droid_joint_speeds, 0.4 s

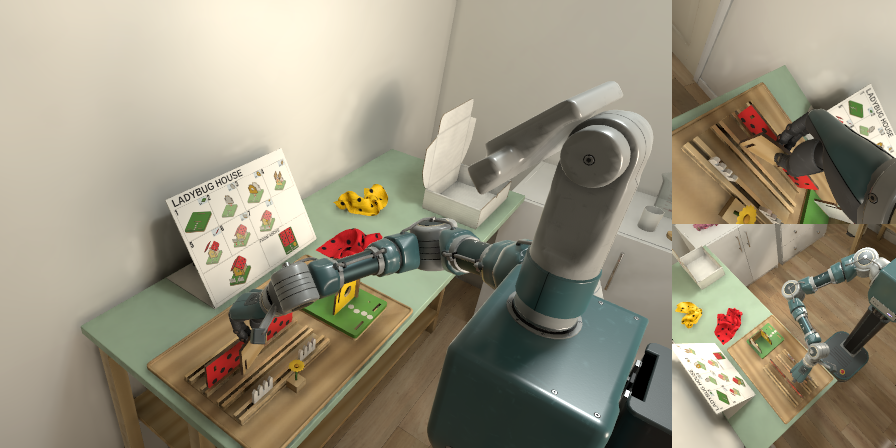R joints 62 32 -80 106 29 -81 57, 553 -26 132, 5 -19 -98, 97 25 0, 1, tips 15 39 124, 24 54 125, 6 55 125, -10 41 57, -22 41 52. Torso joints 790. Base. Camera -3 489 903, 49 -68 -54, -78 -62 7

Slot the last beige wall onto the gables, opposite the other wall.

[0.17, 0.54, 0.03, 0.15, 0.54, 0.67, -0.87, 1.00, 0.000, 0.000, 0.000, 0.000, 0.000, 0.000, 0.000, 0.000, 0.000, 0.000, 0.000, 0.000, 0.000, 0.000, 0.000, -0.001, 0.000, 0.000, 0.000]
